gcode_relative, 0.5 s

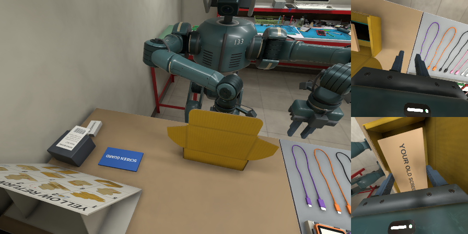R 474 35 115, 0 0 -100, 100 1 0, 83. L 463 285 172, -1 0 -100, 0 100 0, 30. Base. Camera 901 -9 606, -68 -20 -71, -26 97 -2

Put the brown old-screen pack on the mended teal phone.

T1 G91 G1 X1.8 Y0.5 Z-53.1 A0.0 B0.0 C0.0 S81.7
